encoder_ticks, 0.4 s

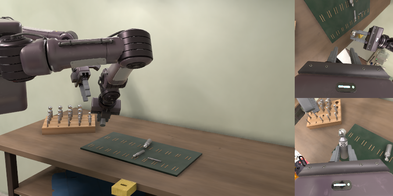R joints 99 34 -122 110 -20 -4 -79, 479 33 139, 23 64 -73, 88 -45 -12, 24. L joints 100 60 -105 102 -58 36 -50, 470 151 209, -11 -62 -78, -13 -77 63, 38. Torso joints 809. Base. Camera -215 -1150 586, 60 76 -25, 79 -61 2
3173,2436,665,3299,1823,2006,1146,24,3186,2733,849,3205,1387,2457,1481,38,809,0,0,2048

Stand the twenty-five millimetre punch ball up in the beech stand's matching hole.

3194,2405,643,3291,1865,2073,1006,0,3142,2720,868,3201,1447,2476,1501,38,809,0,0,2048
